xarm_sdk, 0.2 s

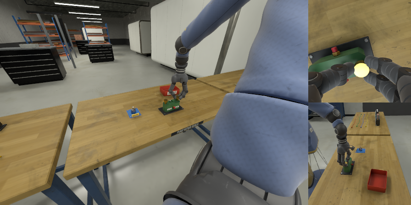R 471 -700 100, 0 -1 -100, -65 -76 1, 14, tips 0 -19 176, 15 18 178, -15 18 177. Camera 115 -74 475, 59 -62 -52, -73 -69 0
arm.set_servo_cartesian([471.3, -699.7, 99.6, 179.5, -0.2, -40.6])
arm.set_gripper_position(80)
arm.move_thumb(0.0, -19.0, 175.6)
arm.move_index(15.2, 17.6, 177.5)
arm.move_middle(-15.2, 18.1, 177.5)

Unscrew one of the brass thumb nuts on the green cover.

arm.set_servo_cartesian([470.3, -698.6, 102.9, 179.5, -0.1, -16.0])
arm.set_gripper_position(0)
arm.move_thumb(0.0, 7.5, 162.4)
arm.move_index(15.2, -2.2, 169.2)
arm.move_middle(-15.2, -2.4, 169.0)
